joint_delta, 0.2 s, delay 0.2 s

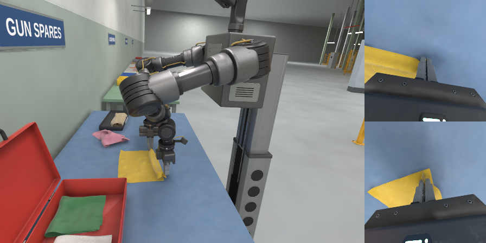R joints 75 18 -117 107 -58 -20 84, 385 -119 828, -5 9 -99, -100 0 5, 4. L joints 75 16 -123 118 -56 -28 16, 316 116 828, -5 -10 -99, -18 98 -9, 2. Torso joints 841. Base. Camera 399 973 1351, -15 -94 -32, -99 13 7

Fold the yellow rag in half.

R493500482561498456551496 L483475483546485450567498 B500500500
